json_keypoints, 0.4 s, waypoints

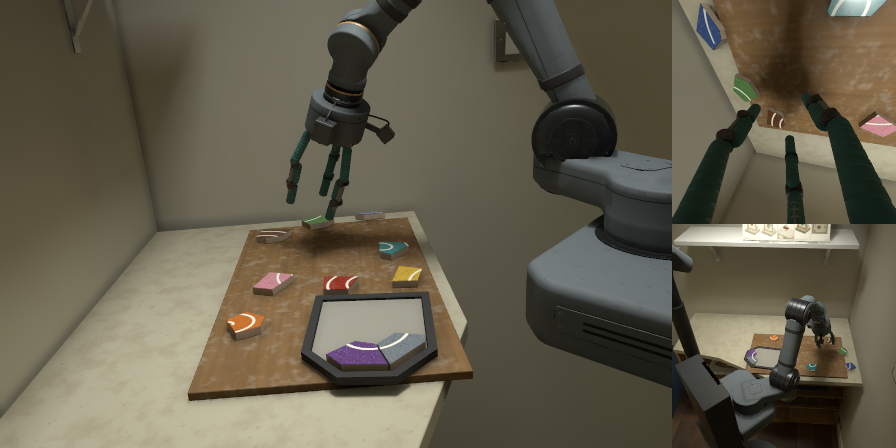R 617 75 951, 40 5 -91, -92 7 -40, 74. Base. Camera -141 721 1243, 70 -64 -33, -69 -72 -8
{"arm": {"points": [568.5, 68.9, 1060.5, 659.6, 71.9, 969.4, 573.5, 78.1, 932.1]}, "base": [0.0, 0.0, 0.000]}

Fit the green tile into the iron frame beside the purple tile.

{"arm": {"points": [659.4, 21.5, 1051.3, 726.3, 41.8, 943.0, 642.6, 3.0, 924.8]}, "base": [-0.6, 0.4, 0.000]}
